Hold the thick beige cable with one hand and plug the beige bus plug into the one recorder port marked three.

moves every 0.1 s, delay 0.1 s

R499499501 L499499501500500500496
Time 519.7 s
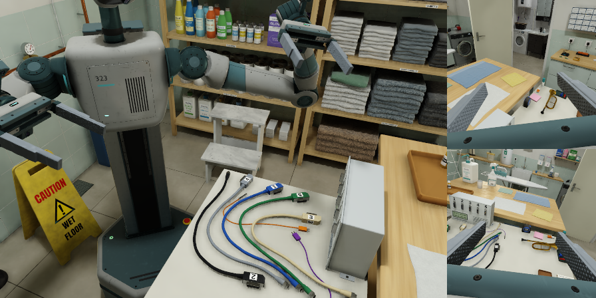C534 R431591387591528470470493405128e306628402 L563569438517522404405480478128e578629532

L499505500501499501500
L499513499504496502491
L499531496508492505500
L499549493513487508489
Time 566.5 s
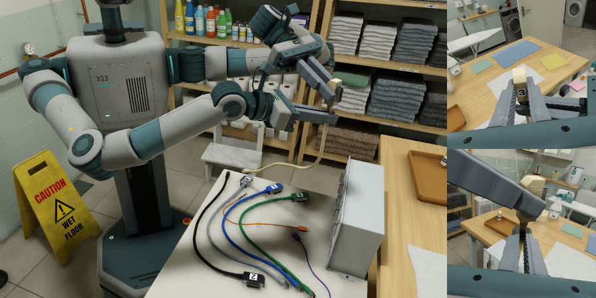C534 R569595422595525517518497402008e426611407 L566579419555540427420501441019e582593520

hold
hold
hold
R498498501500500500537
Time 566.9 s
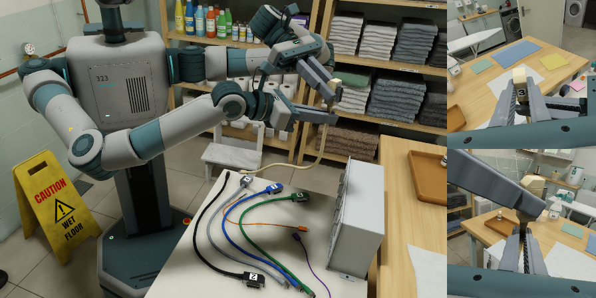C534 R569595422595525517518497402008e426611407 L566579419555540427420501441019e582593520

hold
hold
hold
R499501501
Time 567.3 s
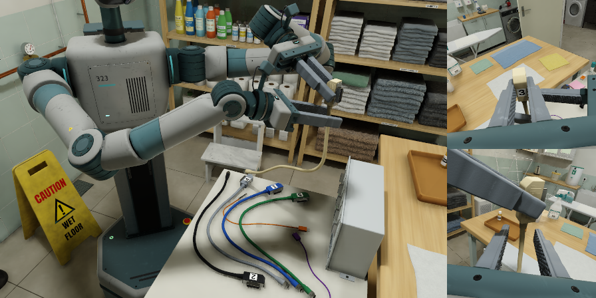C534 R569594422595525517518497402045e426611407 L566579419555540427420501441019e582593520

R499506502503502501500 L499497502
R500515503506504502500 L499495502500499501500
R501528505511508505500 L501492503501498502500
R502540506516511507500 L502490504502497503500
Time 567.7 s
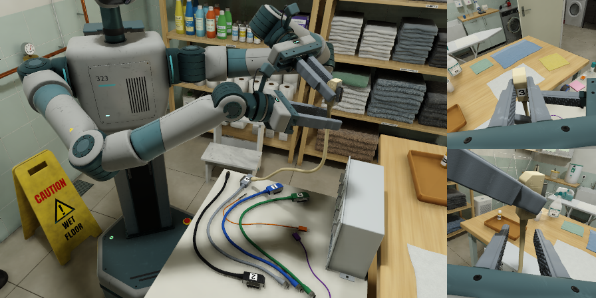C534 R569598422595526515515501401045e427614408 L567579420555541427420500440019e582593519

R501548510519513509500 L503489505502497502500
R499551514520514510500 L503489505502496502500
R495550519520515510500e504522509 L504490506502496501500
R491547525520515511500e503517508 L504490506501496501500
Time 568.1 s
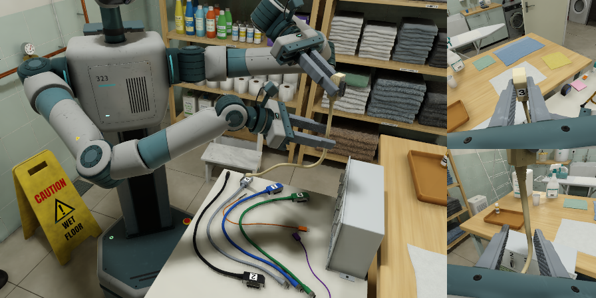C534 R570617427593535506496528404045e428624411 L569575421557545431423499436019e581591516

R485543530520515511500e502510505 L504492505501496501500
R480540535520515511500e503511506 L503493505500496501500
R477534538519515511500e503504504 L503493505500496500500
R475529538518513511500e504505505 L503494506500496500500
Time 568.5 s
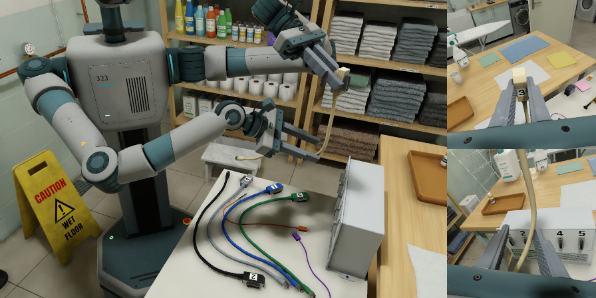C534 R565632438589546499474548416045e428628413 L570573423559546434426499433019e581589515

R479520532514510509500e504498503 L502495505500497500500
R484514523510507506500e503493500 L501497503500498500500
R491507512e502490498
R495502505e501494499
